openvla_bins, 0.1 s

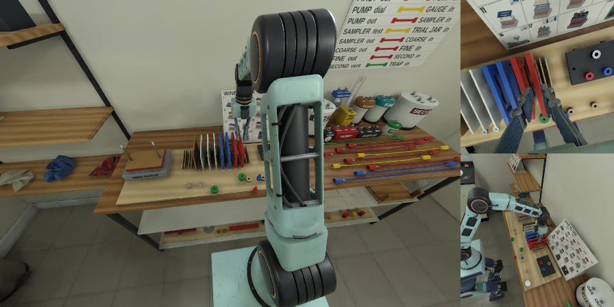R 54 -85 739, 0 68 73, 99 -8 7, 20. Base. Camera 638, 0 -69 -73

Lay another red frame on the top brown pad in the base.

128 134 134 128 128 128 37 128 128 128
